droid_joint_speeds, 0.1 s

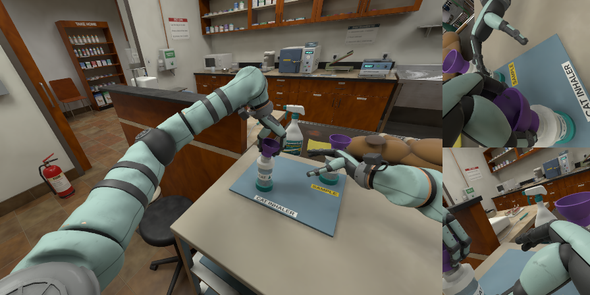R joints 84 36 -69 77 -86 17 -126, 608 100 138, -16 91 -38, 98 20 6, 81, tips 13 -9 103, 18 87 105, 3 87 105. L joints 87 54 -48 69 132 -110 2, 587 219 153, -7 22 -97, -37 90 23, 26, tips 13 -20 103, 19 -59 104, 4 -58 105. Torso joints 245. Base. Camera 138 54 449, 68 52 -51, 57 -82 -7

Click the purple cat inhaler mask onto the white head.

[0.00, 0.00, 0.00, 0.00, 0.00, 0.00, 0.01, 0.00, 0.000, 0.000, 0.000, 0.000, 0.000, 0.000, 0.000, 0.000, 0.000, -0.27, 0.16, 0.25, 0.22, -0.07, 0.33, -0.20, 0.87, 0.000, 0.000, 0.000, 0.000, 0.000, 0.000, 0.000, 0.000, 0.000, 0.000, 0.000, 0.000, 0.00]
